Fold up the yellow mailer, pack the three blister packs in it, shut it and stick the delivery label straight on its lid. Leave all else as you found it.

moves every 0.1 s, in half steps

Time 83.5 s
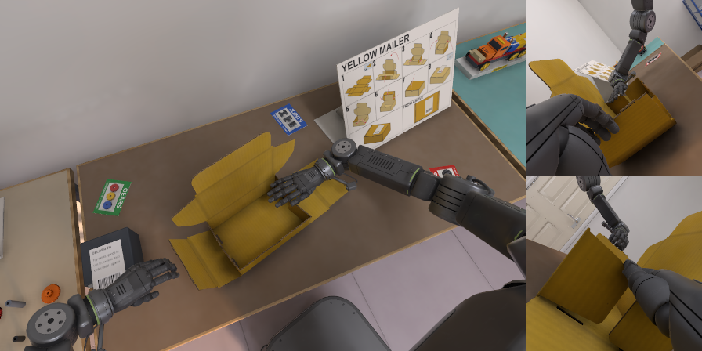C562 R511691330449578463432437462022t538590562i522619584m503629585r485622582l467605570e594641311 L439667274537590525432544442054t513494604i518428605m504428605r489427602l477426592e432613188

Rt508496503 L556536537514502485500
Rt507497503 L561530543514502484500
Rt507496503 L563522546514500484500
Ri501500500 L565516548512500485500
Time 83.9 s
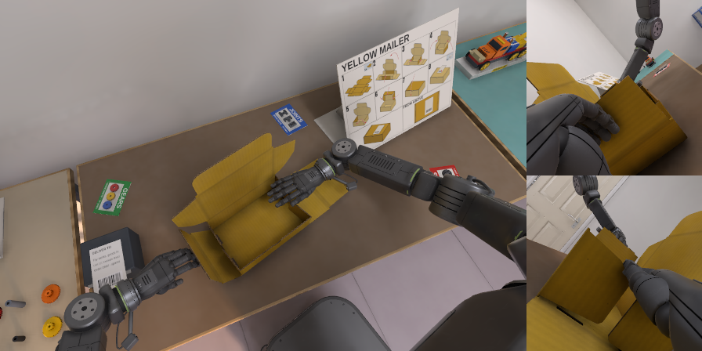C562 R511691330449578464432437462021t538590562i522619584m503629585r485622582l467603572e594641311 L449672281545583532436555447053t513494604i518428605m504428605r489427602l477426592e435621192

L565510548512500487500e517530530
Ri500500499 L565508548507500491500m499499500
Rt509495503 L563506550505500495500
Rt508496504i500501499 L561504545500500502500
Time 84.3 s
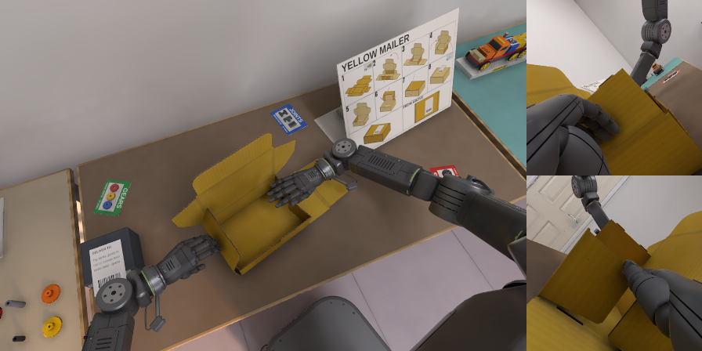C562 R511691330449578464432437462021t538590562i522617586m503629585r485622582l467603572e594641311 L461673290550579535439561449053t513494604i518428605m503428605r489427602l477426592e438626198

Rt509495504i500503496 L552500538490500513500
Rt507496504 L541498531481500522500i500499500l500499500
Rt508495504l497494506 L535498526477500527500i500498500
L533502526474500531500i500499500m501497501
